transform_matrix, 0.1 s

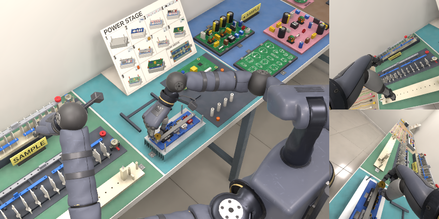R 530 71 91, 0 0 -100, -4 100 0, 9, tips 17 30 124, 16 63 126, 7 45 63, -10 43 56, -22 42 51. L 540 421 353, 0 0 -100, -99 -17 0, 96, tips 15 12 123, 21 -106 124, 4 -106 125, -13 -107 122, -28 -104 102. Base. Camera -208 688 1333, 49 -44 -75, -65 -76 1
right matrix: -0.999 -0.038 0.002 0.530 -0.038 0.999 -0.003 0.071 -0.002 -0.003 -1.000 0.091; gripper: 0.009; thumb: 0.017 0.030 0.124; index: 0.016 0.063 0.126; middle: 0.007 0.045 0.063; ring: -0.010 0.043 0.056; little: -0.022 0.042 0.051
left matrix: 0.167 -0.986 0.000 0.540 -0.986 -0.167 0.001 0.421 -0.001 0.000 -1.000 0.353; gripper: 0.096; thumb: 0.015 0.012 0.123; index: 0.021 -0.106 0.124; middle: 0.004 -0.106 0.125; ring: -0.013 -0.107 0.122; little: -0.028 -0.104 0.102
base: 0.000 0.000 0.000

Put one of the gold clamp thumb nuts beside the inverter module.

right matrix: -0.999 -0.042 0.002 0.530 -0.042 0.999 -0.003 0.071 -0.002 -0.003 -1.000 0.085; gripper: 0.000; thumb: 0.018 0.046 0.118; index: 0.018 0.046 0.120; middle: 0.007 0.044 0.063; little: -0.021 0.042 0.051
